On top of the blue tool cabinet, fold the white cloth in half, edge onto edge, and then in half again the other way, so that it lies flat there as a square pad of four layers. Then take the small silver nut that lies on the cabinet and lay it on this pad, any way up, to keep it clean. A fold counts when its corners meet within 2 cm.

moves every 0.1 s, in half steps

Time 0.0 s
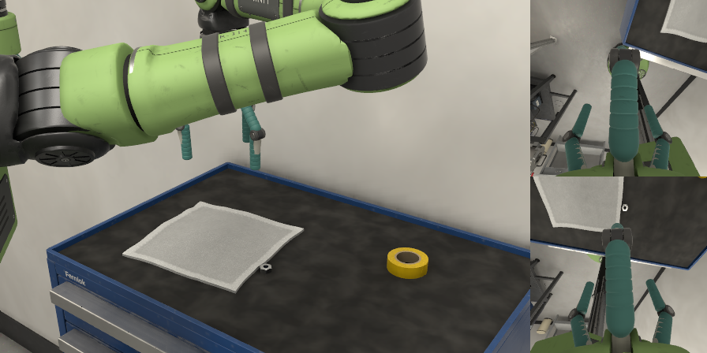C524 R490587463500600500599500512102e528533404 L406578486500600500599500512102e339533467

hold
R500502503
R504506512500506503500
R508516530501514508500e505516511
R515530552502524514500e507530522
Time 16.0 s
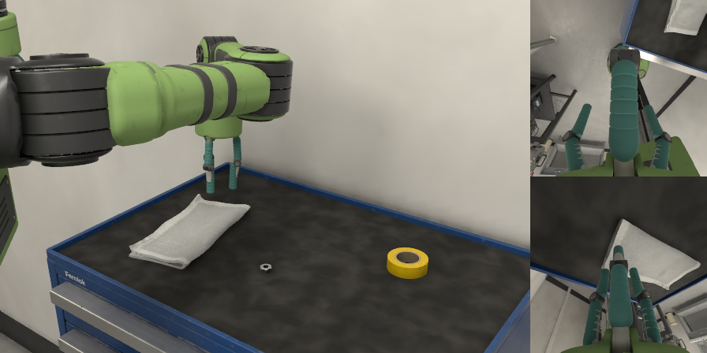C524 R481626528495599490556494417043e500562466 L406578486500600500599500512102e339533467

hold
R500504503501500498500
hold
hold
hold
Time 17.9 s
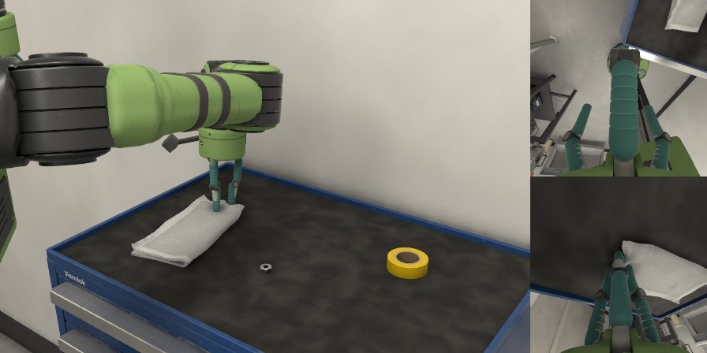C524 R481636529495599490554495416017e497567467 L405578486500600500599500512102e339533467

R499506492500500500492
R497506490
R497506490500500500495
R495506489500500500495
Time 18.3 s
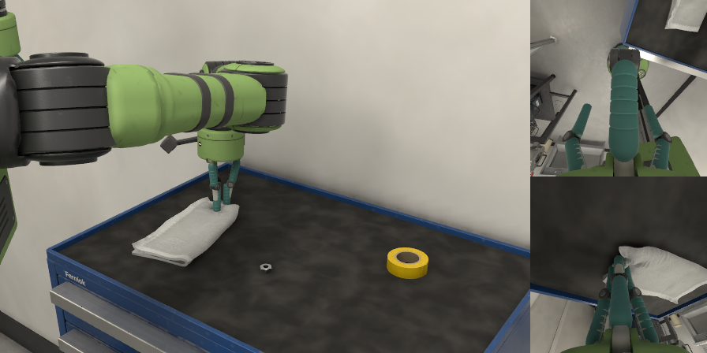C524 R481636528495599491554495416010e499566466 L406578486500600500599500512102e339533467

R495504489
R495494489501500498500
R495480489505500496500
R493458483509500494500
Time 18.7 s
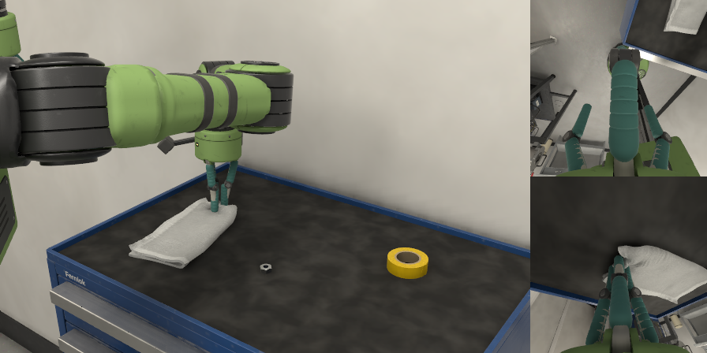C524 R480635526496600492554496416009e501566464 L406578486500600500599500512102e339533467

R488440472513500492500
R479432453516500492500
R470434438519500491500
R464446426519500491500
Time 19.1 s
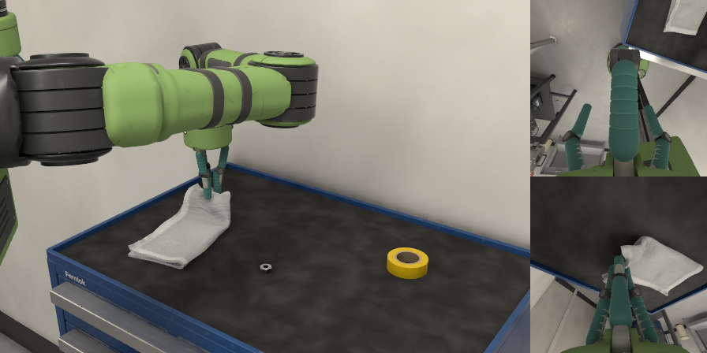C524 R477626521500600500554500416009e509561457 L406578486500600500599500512102e339533467

R459458420519500491500
R457476416516500492500
R453490413516500492500
R457506416517500490500
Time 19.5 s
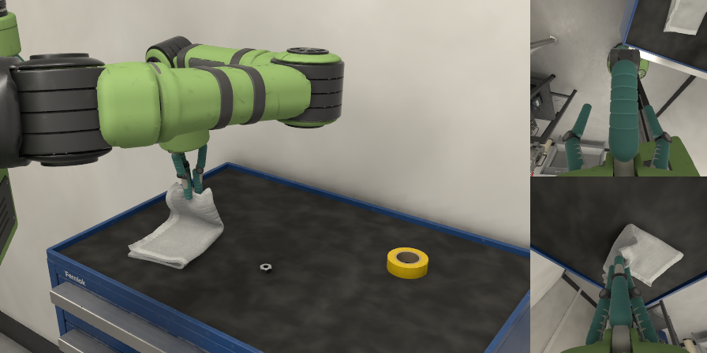C524 R470619506507599512554507416009e516559450 L406578486500600500599500512102e339533467

R459518420519500491500
R467530433515500493500
R474536447511500495500
R484540467507500497500e498508499
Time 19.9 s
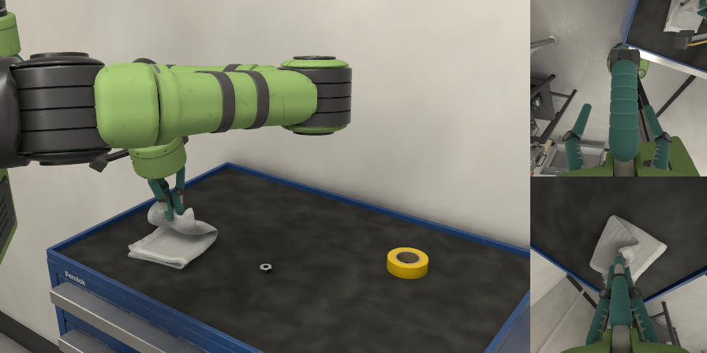C524 R464623494511597521554512417008e517561447 L406578486500600500599500512102e339533467

R489538480
R496526492
hold
hold
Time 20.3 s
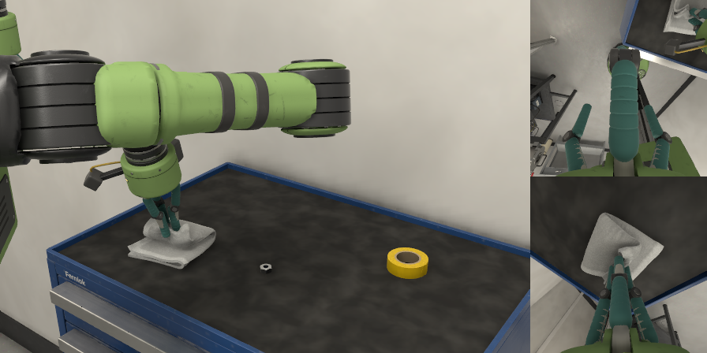C524 R462628491512597523554513417008e517562447 L406578486500600500599500512102e339533467

R500500500
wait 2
R500498500500500500526
R500494500
R500484500
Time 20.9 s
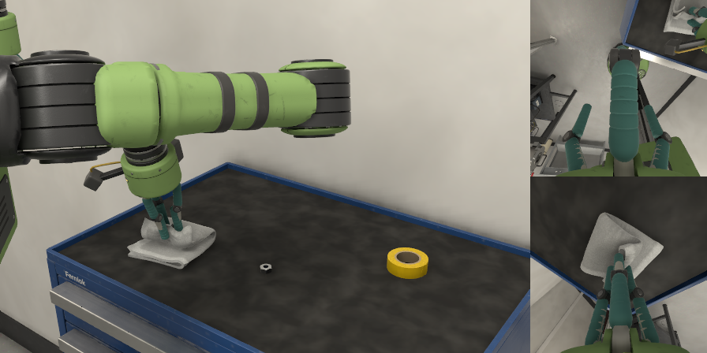C524 R462628491512597523554513417025e517562447 L406578486500600500599500512102e339533467

R501476498500500500508
R502464494496500502500
R508460486489500505494
R516470470479500509500
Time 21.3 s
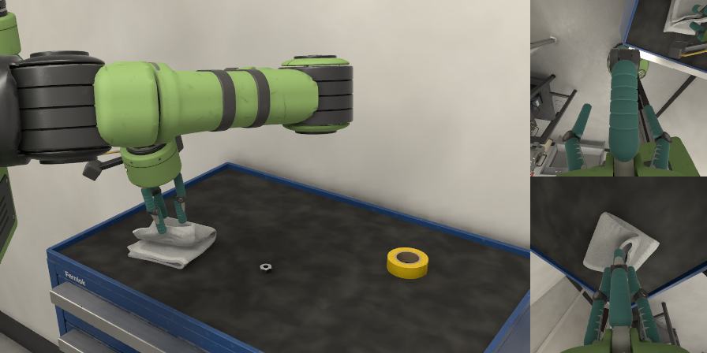C524 R463623490511597521554512417026e518560446 L406578486500600500599500512102e339533467

R523490453470500515496
R527516448467500516500
R522532455471500516496
R514546470480500511500
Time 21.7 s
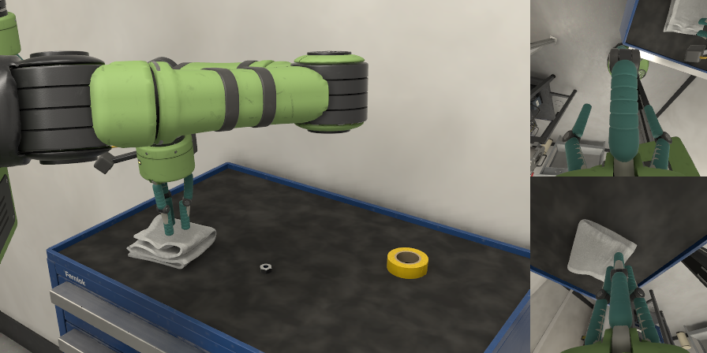C524 R467623483502600504554502416018e522558440 L406578486500600500599500512102e339533467

R508552486489500505497
R501550496
R500544500
R500530500
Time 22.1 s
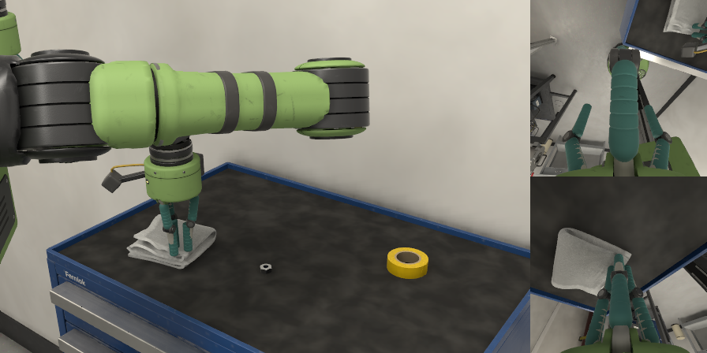C524 R467632481500600499554499416014e522560440 L406578486500600500599500512102e339533467

hold
hold
hold
hold
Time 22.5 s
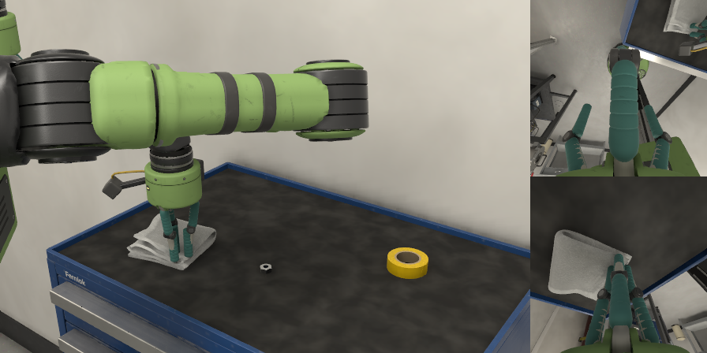C524 R467633481500600500554500416014e521560440 L406578486500600500599500512102e339533467

R500486500
R499470502500502500504
R494448505500508500500
R486438512500518500508
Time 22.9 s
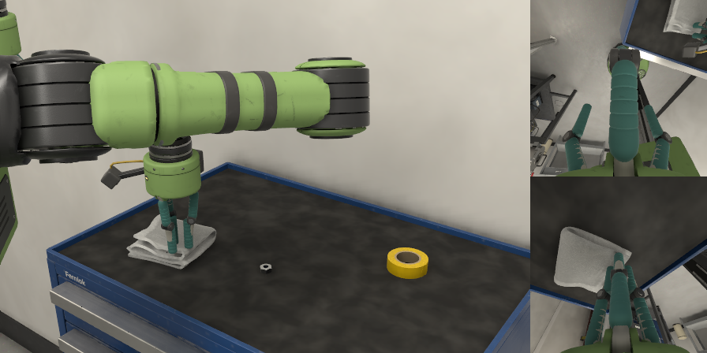C524 R467628481500600500552500414021e522559439 L406578486500600500599500512102e339533467

R474444526500530500500
R461460538500538500507
R453482550500544500500
R449496555500548500507
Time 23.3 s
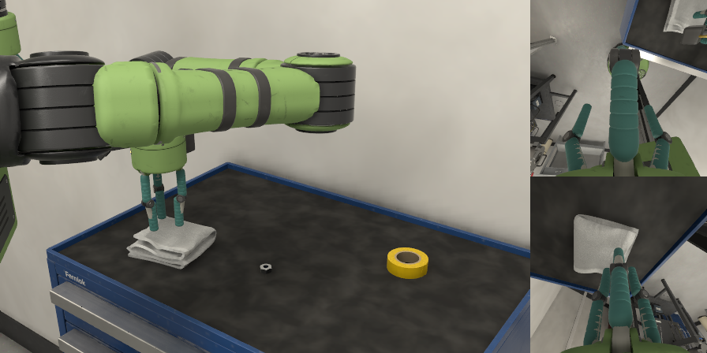C524 R461622488500600500532500405036e518559446 L406578486500600500599500512102e339533467

R449506555500548500500
R450512550500546500500e456512555
R458516542500534500500
R467520533500522500500
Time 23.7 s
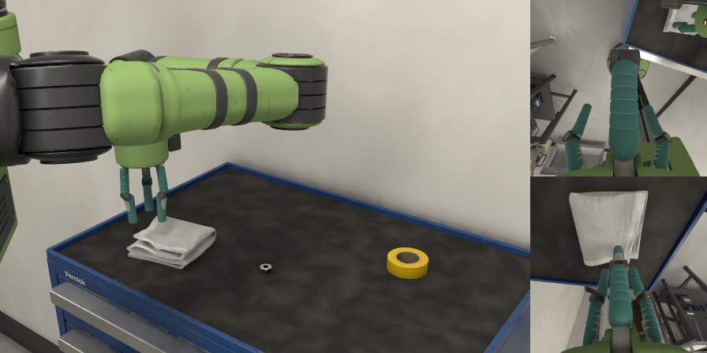C524 R453624496500600499508499400040e511562455 L406578486500600500599500512102e339533467

R481516521
R490510510502504501503
hold
hold
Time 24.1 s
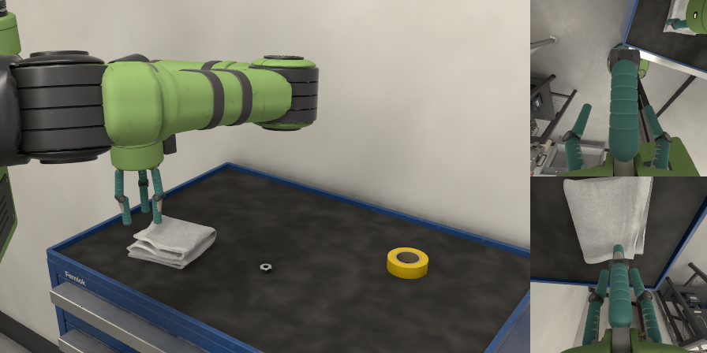C524 R451625498500600499505499400043e508563458 L406578486500600500599500512102e339533467

hold
hold
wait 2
R500508500
R502516501
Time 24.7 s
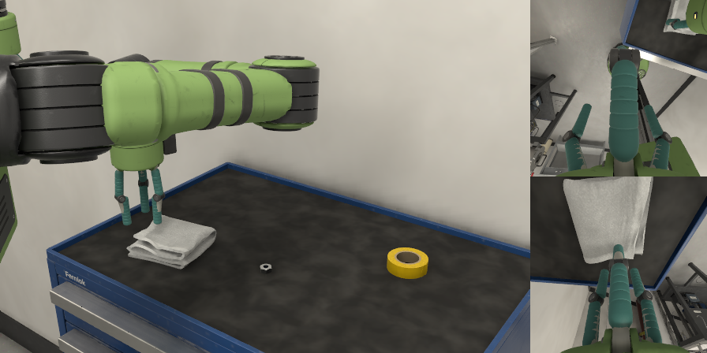C524 R451625498500600500505500400043e508563458 L406578486500600500599500512102e339533467

R502526501
R500528500
R499528502
R499524502500500500490
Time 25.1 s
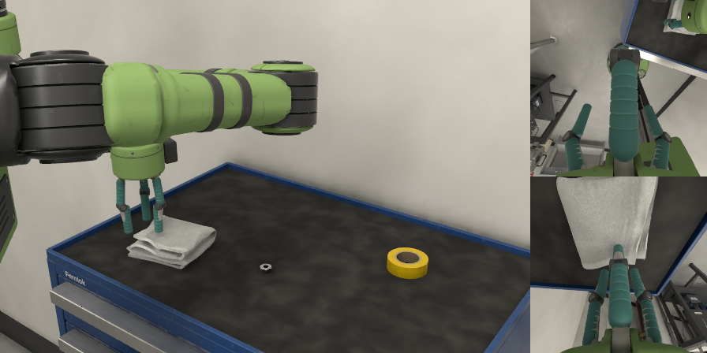C524 R451630498500600500505500400043e508565458 L406578486500600500599500512102e339533467

R503516500
R507508497500500500483
R508502496
R511500495500500500490
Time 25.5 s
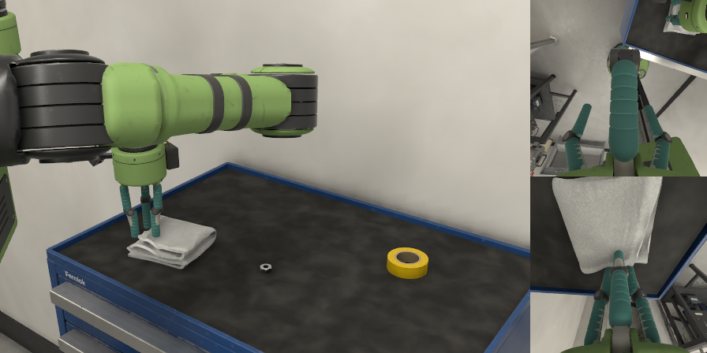C524 R452632498500600500505500400025e508565457 L406578486500600500599500512102e339533467

R511500495500500500490
R510500497500500500492
R510500497
R510498497500500500495
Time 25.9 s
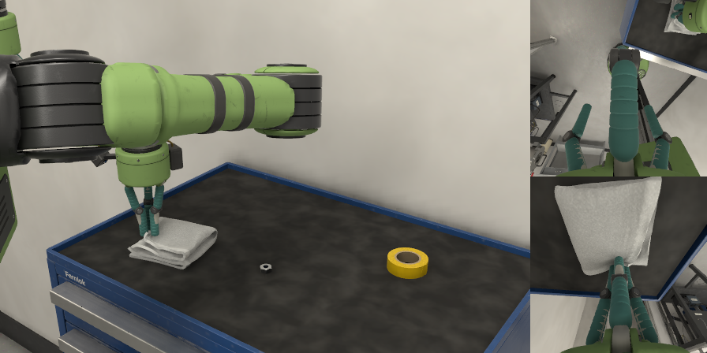C524 R453632497500600500505500400007e509565456 L406578486500600500599500512102e339533467

R511498495
R508498496
R505496493
R500492493500500500490
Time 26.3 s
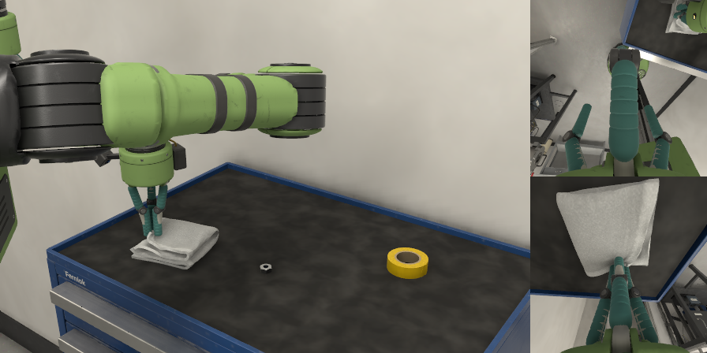C524 R455632496500600500505500400006e510565455 L406578486500600500599500512102e339533467

R497490490
R494490488
R490492486
R492494484
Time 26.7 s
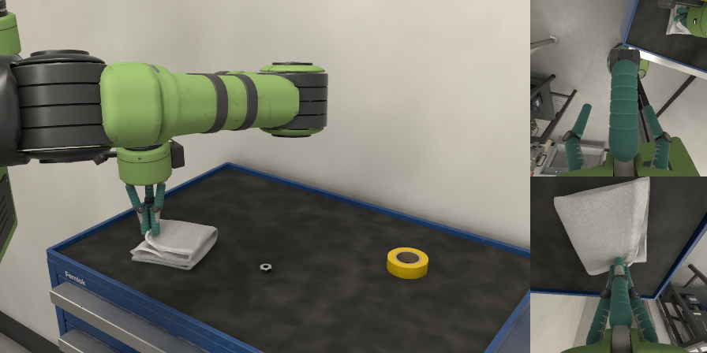C524 R454630495500600500505500400006e511564455 L406578486500600500599500512102e339533467

R494496488
hold
hold
hold
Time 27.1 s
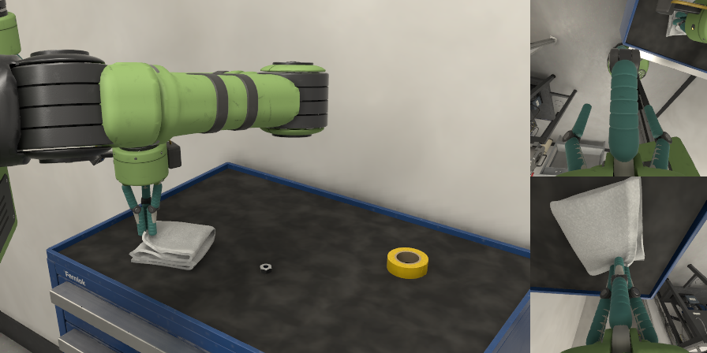C524 R453629493500600500505500400006e511564454 L406578486500600500599500512102e339533467

R500498500500500500529
R500494500
R500484500
R500476500
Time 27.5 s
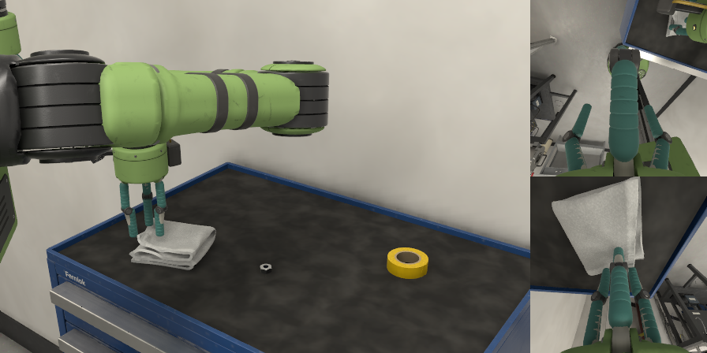C524 R453628493500600500505500400035e511564454 L406578486500600500599500512102e339533467

R502462497
R509454491
R524456473
R538468456
